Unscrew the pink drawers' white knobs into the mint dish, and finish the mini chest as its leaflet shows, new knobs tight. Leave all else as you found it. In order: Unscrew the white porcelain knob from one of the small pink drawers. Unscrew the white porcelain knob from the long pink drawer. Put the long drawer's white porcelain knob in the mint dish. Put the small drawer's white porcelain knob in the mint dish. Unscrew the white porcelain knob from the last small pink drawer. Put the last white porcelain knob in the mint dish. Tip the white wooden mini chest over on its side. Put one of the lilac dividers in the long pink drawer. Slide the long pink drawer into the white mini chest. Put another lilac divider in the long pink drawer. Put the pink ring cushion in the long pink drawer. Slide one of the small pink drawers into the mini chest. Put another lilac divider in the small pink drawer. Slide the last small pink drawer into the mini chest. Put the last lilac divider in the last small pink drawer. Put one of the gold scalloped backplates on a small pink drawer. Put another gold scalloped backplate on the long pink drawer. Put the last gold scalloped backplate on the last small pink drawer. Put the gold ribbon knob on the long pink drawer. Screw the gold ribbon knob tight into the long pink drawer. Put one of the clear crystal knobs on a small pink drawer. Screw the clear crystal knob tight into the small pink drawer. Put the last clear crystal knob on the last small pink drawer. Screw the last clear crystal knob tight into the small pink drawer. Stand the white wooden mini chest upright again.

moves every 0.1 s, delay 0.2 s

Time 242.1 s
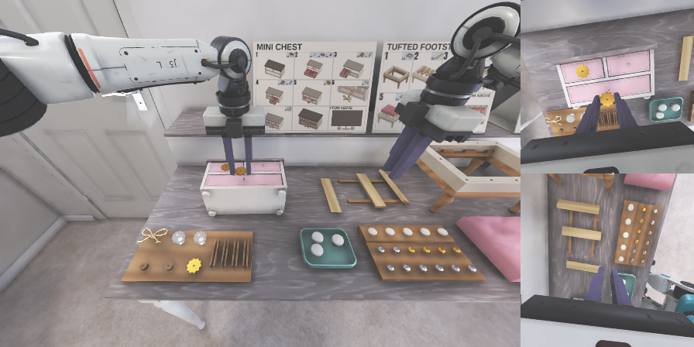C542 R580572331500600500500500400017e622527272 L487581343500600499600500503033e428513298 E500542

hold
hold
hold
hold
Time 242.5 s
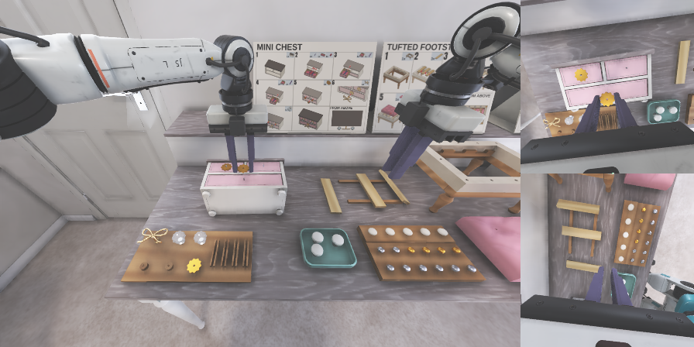C542 R580572331500600500500500400017e622527272 L488581345501600499600499503033e429513298 E500542

L499505500501500501500
L499510500
L499513500
L500513500
L500512500
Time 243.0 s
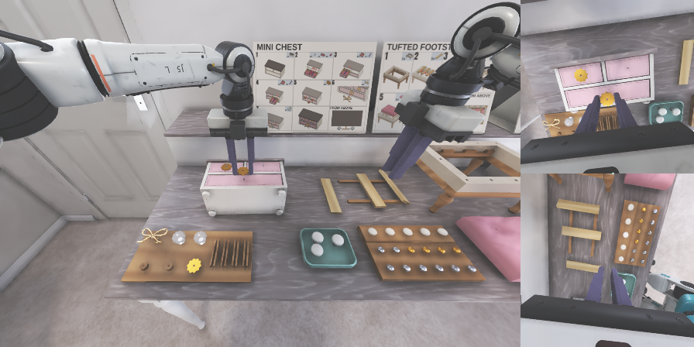C542 R580572331500600500500500400017e622527272 L487584345500600500600500503033e429514298 E500542

L500510500
L500507500
L500505500
L500504500
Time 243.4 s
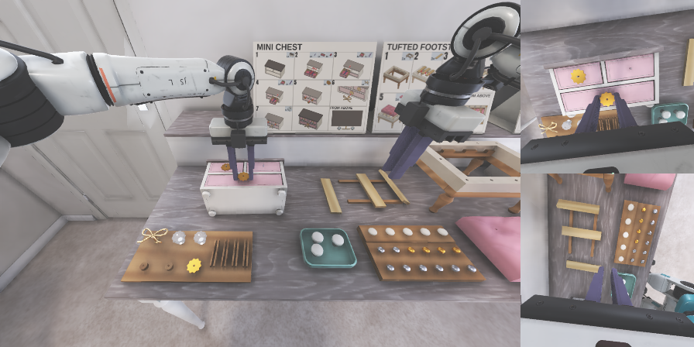C542 R580572331500600500500500400017e622527272 L487589345500600500600500503033e428516299 E500542

L500503500
L500503500
L500503500
hold
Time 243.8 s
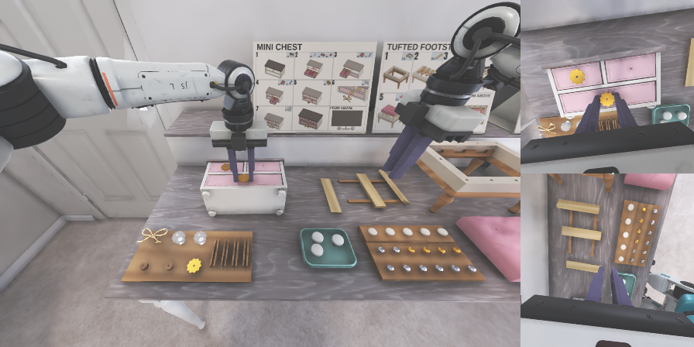C542 R580572331500600500500500400017e622527272 L487591345500600500600500503033e428517299 E500542

hold
L500501500500500500510
hold
hold
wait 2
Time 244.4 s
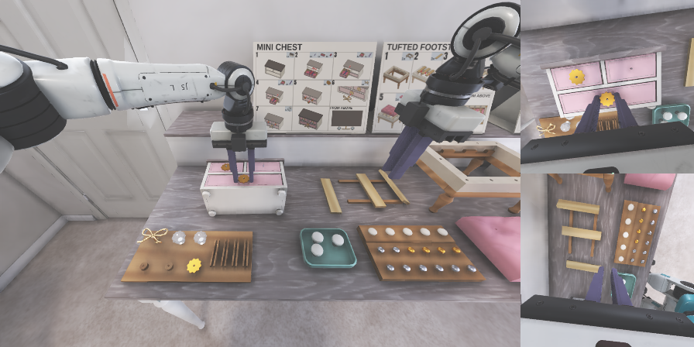C542 R580572331500600500500500400017e622527272 L487591345500600500600500503043e428517299 E500542

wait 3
L498491497
L495483492500501500504
L488491479500504500500
L481507466500507500500e468493490
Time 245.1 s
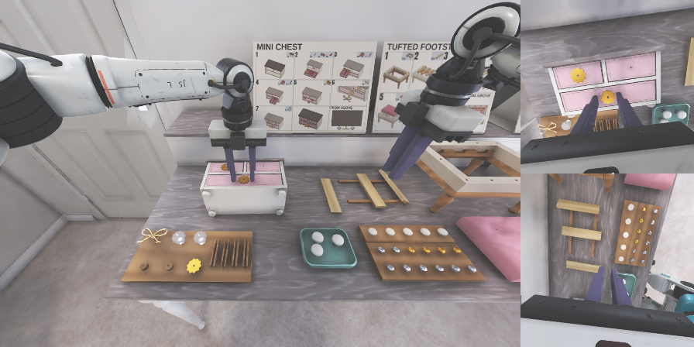C542 R580572331500600500500500400017e622527272 L487589344500600500600500503043e427516299 E500542

L477515461500508500500
L476516460500508500500
L476516460499508501500
L477516460499508501500
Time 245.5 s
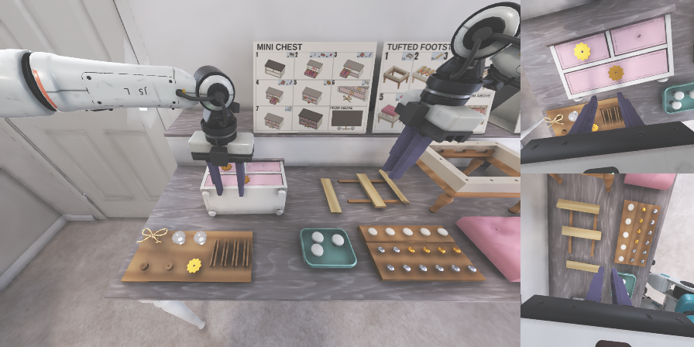C542 R580572331500600500500500400017e622527272 L478591329500600501600500492047e415513294 E500542

L477516459499507500500
L477516460499507500500
L477515461499508500500
L479515463499507500500e478505484
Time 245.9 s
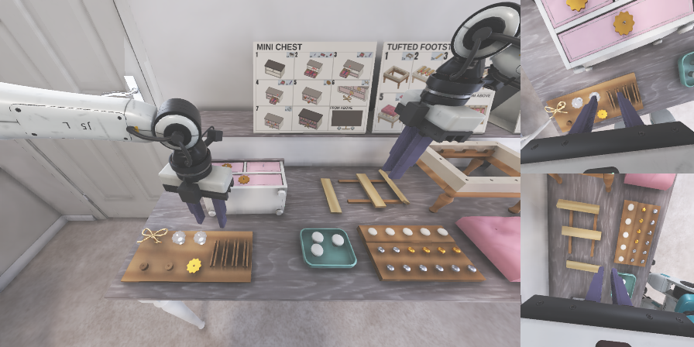C542 R580572331500600500500500400017e622527272 L468599311500600501598500481047e400515288 E500542

L482513469499506501500e481502486
L486509476499505501500
L493505487
L498502496
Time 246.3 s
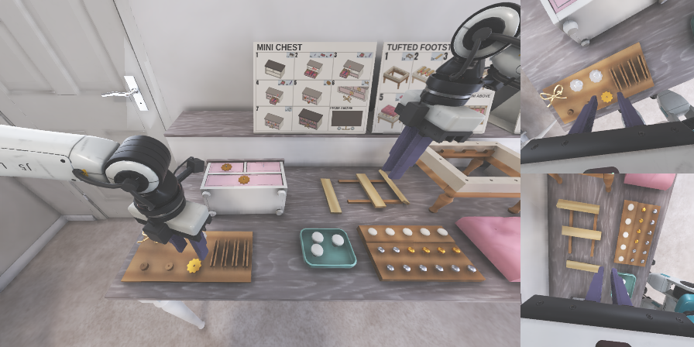C542 R580572331500600500500500400017e622527272 L459605296500600501596501470047e389518280 E500542

hold
hold
hold
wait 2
L499510500500500499500
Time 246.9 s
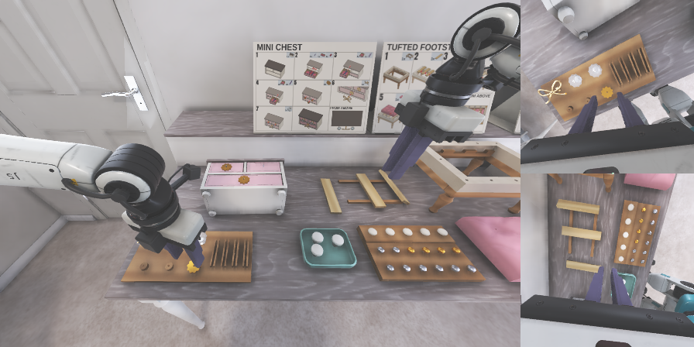C542 R580572331500600500500500400017e622527272 L458606294499600500595501469047e388518279 E500542

L499519500
L499522500
L500521501
L500518501
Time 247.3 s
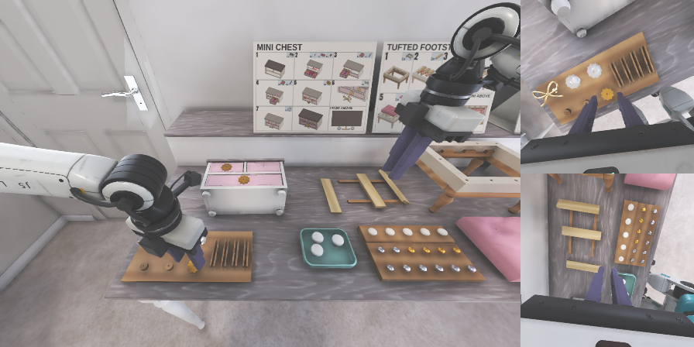C542 R580572331500600500500500400017e622527272 L458611293500600500595500469047e387521280 E500542

L500515500
L500509499
hold
L500500500
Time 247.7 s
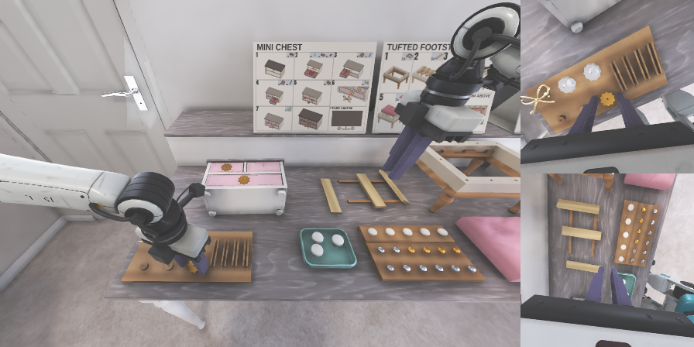C542 R580572331500600500500500400017e622527272 L458619294500600500595500469047e388525282 E500542

hold
L500500500500500500460
L500500500500500500460
L500500500500500500460
hold
L500500500500500500460
L500500500500500500490
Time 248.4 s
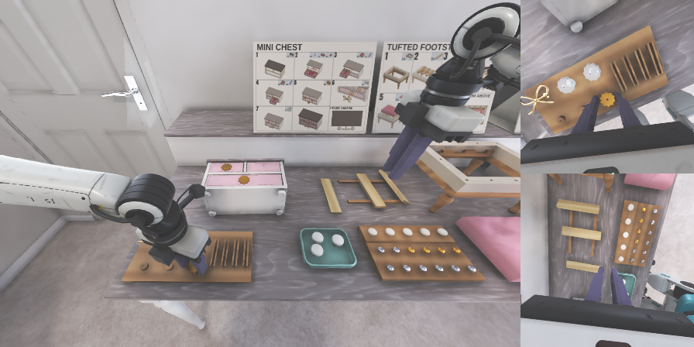C542 R580572331500600500500500400017e622527272 L458619294500600500595500469033e388526282 E500542

L500500500500500500490
L500500500500500500490
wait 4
L500486500
L500472500e496484493
L500465500e495481491
L500466500e498483492
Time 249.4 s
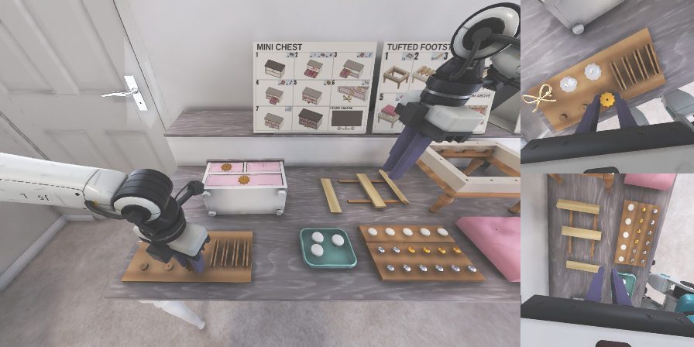C542 R580572331500600500500500400017e622527272 L458615294500600501595500469033e388525281 E500542

L500480500
L500494500
hold
L500500500
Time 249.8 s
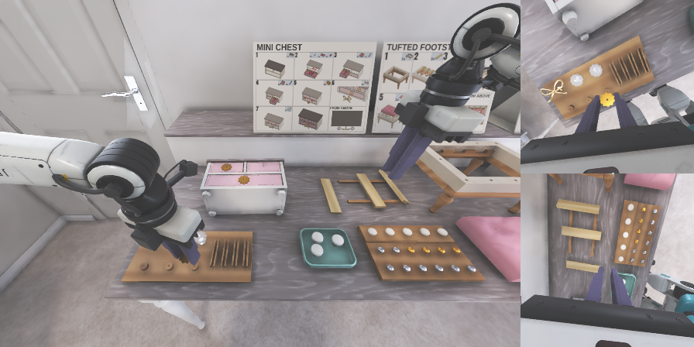C542 R580572331500600500500500400017e622527272 L458603294500600500595500469033e386518278 E500542

B500500498
B500500489
B500500473
B500500459
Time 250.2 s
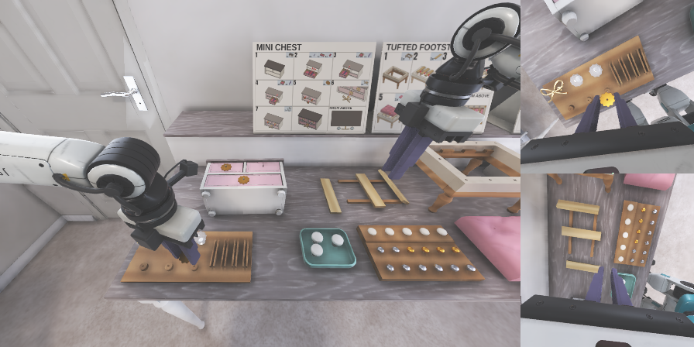C542 R580572331500600500500500400017e622527273 L458603294500600500595500469033e386518277 E500542

R502500499 L501500500 B500500458
B500500469
R499500500
R498500501 L499500500
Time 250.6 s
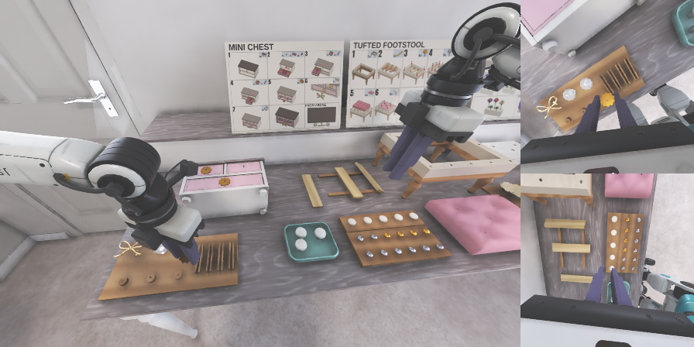C542 R580572331500600500500500400017e621527274 L458603294500600500595500469033e386518276 E500542

hold
hold
hold
L501487503500497500500
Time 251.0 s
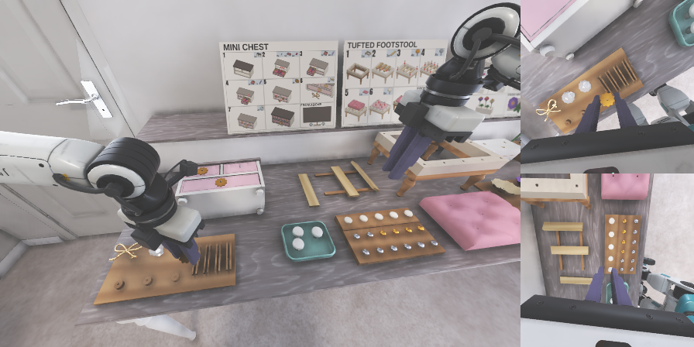C542 R580572331500600500500500400017e622527272 L458603294500600500595500469033e387518278 E500542

L503474508500494500500
L507466516500491500500
L510464525500489500500
L513467534499489500500
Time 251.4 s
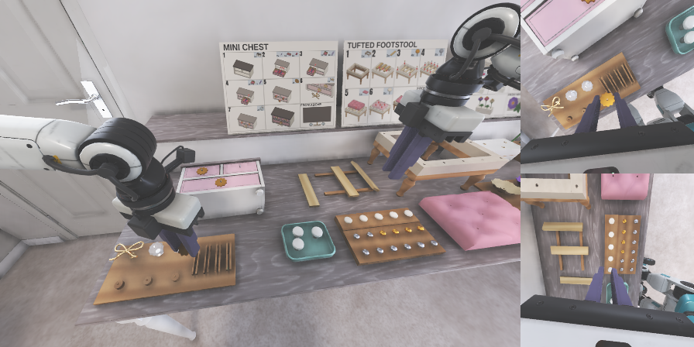C542 R580572331500600500500500400017e622527272 L459596296500600501597500476033e387515277 E500542

L516473541500489500500e525486514
L517480545500490500500e529488516
L518484546501490500500
L518489547501490500500
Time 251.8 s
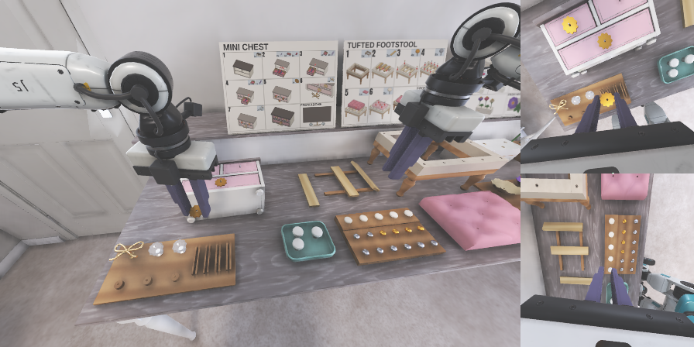C542 R580572331500600500500500400017e622527272 L465582312500600500600500493033e395509281 E500542

L518492548501490500500
L519496549501490500500
L519499550502490500500
L518502549502489501500
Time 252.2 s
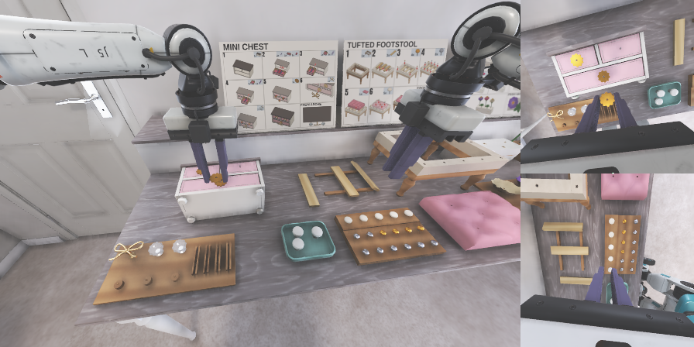C542 R580572331500600500500500400017e622527272 L473577333500600499600500508033e410507290 E500542

L517506546501487501500
L514512537501486500500
L509514527502487500500
L504509515502492500500
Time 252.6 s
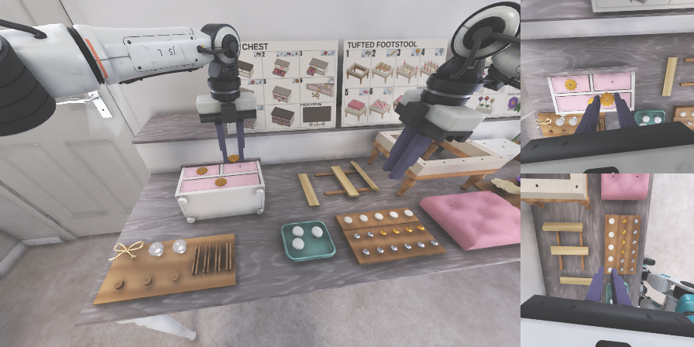C542 R580572331500600500500500400017e622527272 L481578354500600498596501526033e430512298 E500542

L501504505
hold
hold
hold
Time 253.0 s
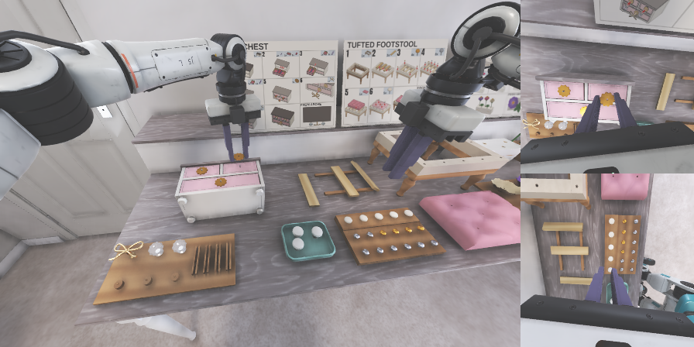C542 R580572331500600500500500400017e622527272 L483581359500600500593500536033e437516300 E500542

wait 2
L500504501
L501508501500499500500
L501512501
L500513500
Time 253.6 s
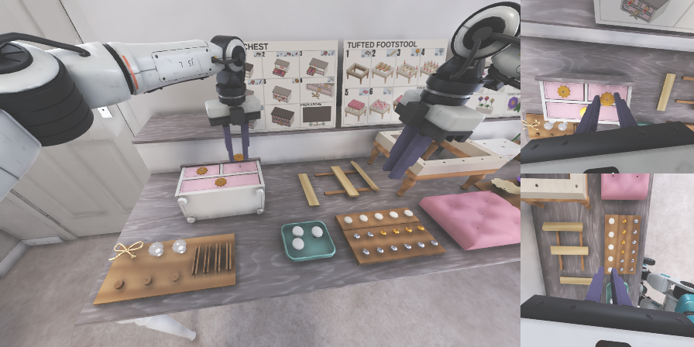C542 R580572331500600500500500400017e622527272 L483583359500600500593500536033e437516300 E500542

L500512500
L500510500
L500508500
L500505500
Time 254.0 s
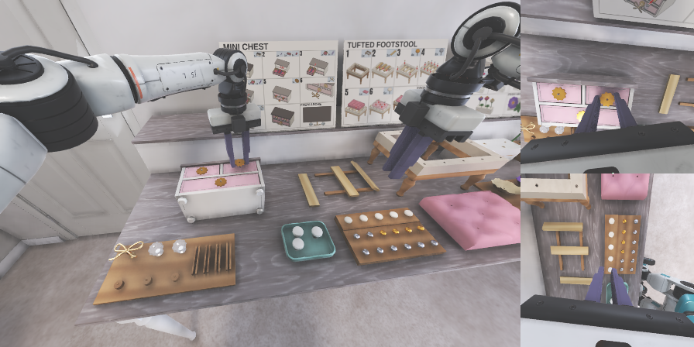C542 R580572331500600500500500400017e622527272 L483588359500600500593500536033e437519300 E500542

L500504500
L500503500
L500503500
L500502500
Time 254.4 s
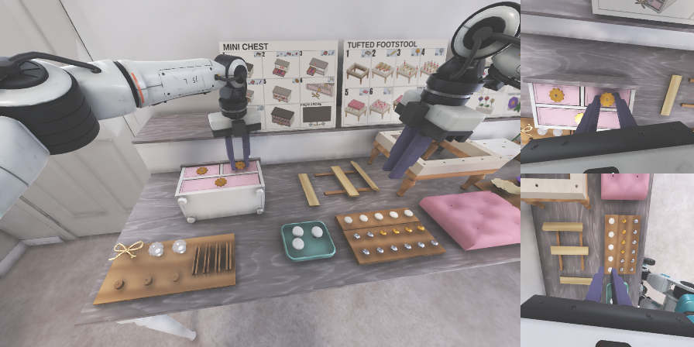C542 R580572331500600500500500400017e622527272 L483590359500600500593500536033e437520301 E500542

hold
hold
L500501500500500500510
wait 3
L500501500
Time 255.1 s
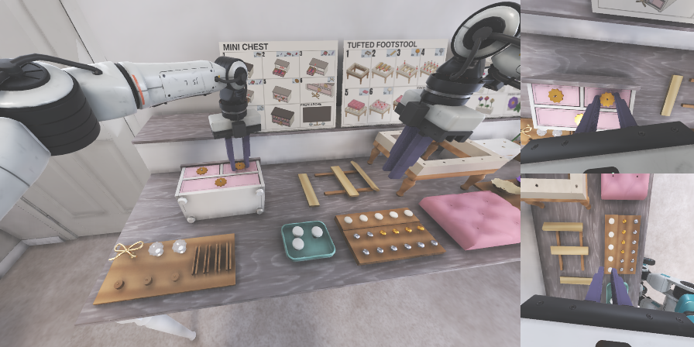C542 R580572331500600500500500400017e622527272 L483591360500600500593500536033e436520301 E500542

hold
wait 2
L499487499500498500500
L495475496500494500503
L483476486500484500500
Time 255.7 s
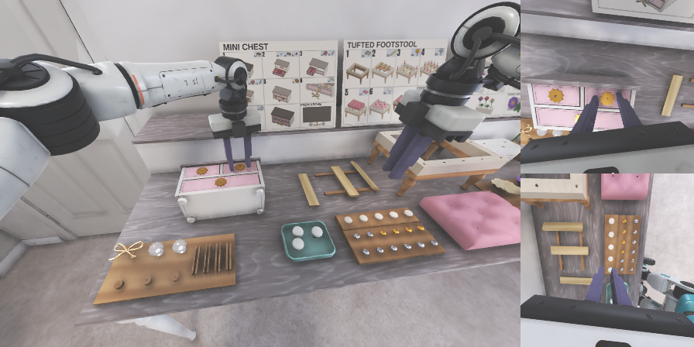C542 R580572331500600500500500400017e622527272 L483591359500600500593500536043e436520301 E500542

L470484475500474500500e458476487
L463490469500474500500
L461494467500479500500
L460498466499482500500
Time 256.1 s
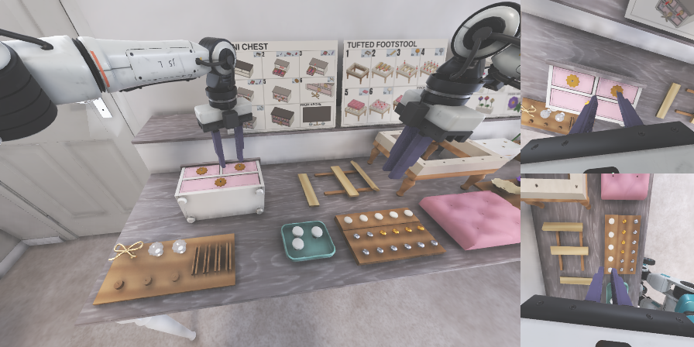C542 R580572331500600500500500400017e622527272 L476582353500600501582500557046e426512297 E500542

L460501466499484500500
L460502466499485500500
L460503466498485500500
L460505466498485500500
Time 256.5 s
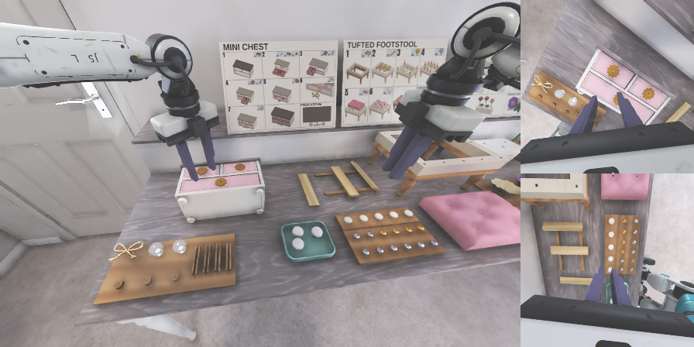C542 R580572331500600500500500400017e622527272 L459581338500600501562499578046e404507286 E500542

L460507467499485501500
L460508467499485501500
L461510467499484500500
L462513467499483500500e469516462
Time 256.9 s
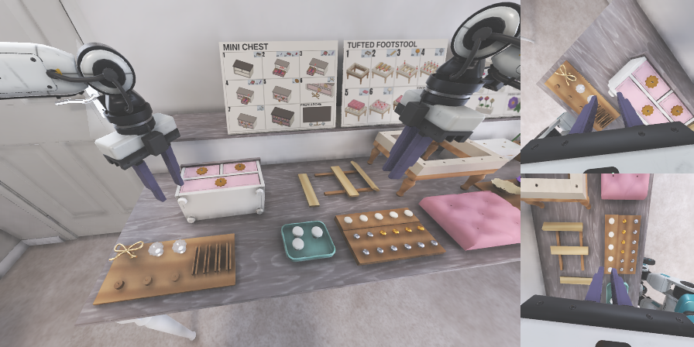C542 R580572331500600500500500400017e622527272 L441583323500600501542499591046e386508272 E500542

L462517468499483501500
L466523471499481501500e475531464
L470527475499480500500
L478528482499481501500
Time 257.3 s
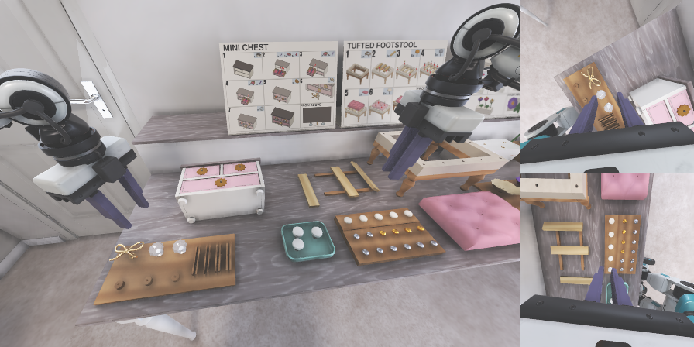C542 R580572331500600500500500400017e622527272 L424589309500600501518499598046e371517255 E500542

L487525489499484501500
L494515495500491501500e497510494
Le499506499
hold
